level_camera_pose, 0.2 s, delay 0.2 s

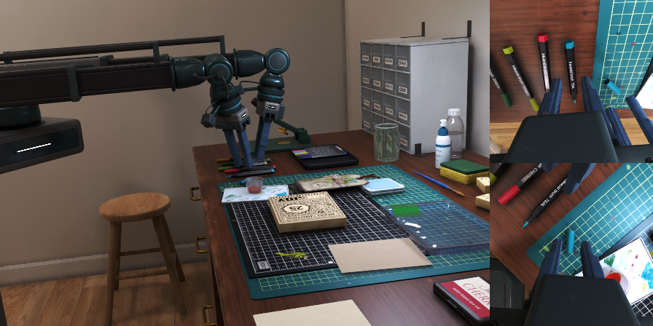R -28 323 1268, 17 96 21, 78 -1 -62, 24. L 12 324 1349, -25 97 -5, 20 0 -98, 24. Camera 381, -2 25 97, 100 7 0
R493581567517596521578499438024 L503581587475597495520500402024

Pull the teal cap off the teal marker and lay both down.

R493569567517597520578499438024 L503569587476597495520500402024
